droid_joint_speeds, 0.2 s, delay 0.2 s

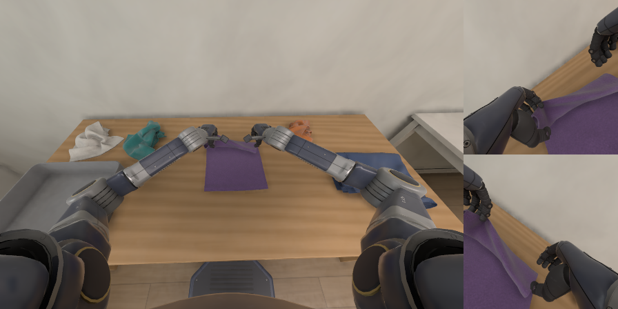R joints 40 65 -92 87 27 -49 59, 618 -112 888, 23 12 -97, 96 11 24, 35, tips 15 22 124, 21 72 125, 4 72 125, -13 73 122, -27 74 109. L joints 34 56 -82 87 20 -57 54, 614 84 888, 23 -11 -97, -97 9 -24, 40, tips 15 -22 124, 21 -77 125, 4 -77 125, -13 -73 122, -28 -74 110. Torso joints 573. Base. Head 0 52. Camera 109 0 1427, 62 0 -79, 0 -100 0

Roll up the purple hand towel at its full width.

[-0.09, 0.11, -0.02, -0.16, 0.26, 0.01, -0.14, 0.63, 0.000, 0.000, 0.000, 0.000, 0.000, 0.000, 0.000, 0.000, 0.000, 0.000, 0.000, 0.000, 0.000, 0.000, 0.000, -0.08, 0.07, 0.05, -0.14, 0.18, -0.05, -0.08, 0.61, 0.000, 0.000, 0.000, -0.002, 0.007, 0.001, -0.002, 0.005, 0.001, 0.000, 0.000, 0.000, 0.000, 0.000, 0.000, 0.002, 0.000, 0.000, 0.00, 0.00, 0.00]
